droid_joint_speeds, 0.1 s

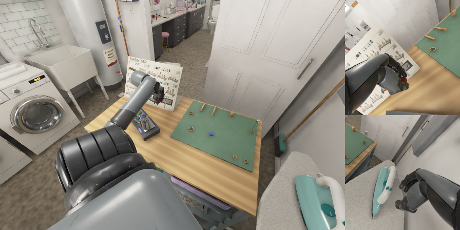R joints 12 46 -12 130 37 -87 30, 526 -237 1109, 0 0 -100, 98 18 0, 34, tips 17 21 123, 26 72 125, 6 72 125, -15 72 121. L joints -12 40 33 102 41 -71 2, 417 639 1017, 1 1 -100, -92 -39 -1, 13, tips 17 -30 124, 25 -59 125, 6 -60 125, -13 -42 58. Torso joints 789. Base. Head 54 45. Camera 98 66 1546, 42 57 -71, 81 -59 0

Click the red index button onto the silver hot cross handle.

[-0.01, 0.00, 0.00, 0.01, 0.00, -0.01, 0.01, 0.64, 0.000, 0.000, 0.000, 0.000, 0.000, 0.000, 0.000, 0.000, 0.000, 0.000, 0.000, 0.000, -0.36, 0.31, 0.70, -0.33, 1.30, -0.25, -1.54, 1.00, 0.000, 0.000, 0.000, 0.000, 0.000, 0.000, 0.000, 0.000, 0.000, 0.000, 0.000, 0.000, 0.000, 0.000, 0.000, 0.00, 0.00, 0.00]
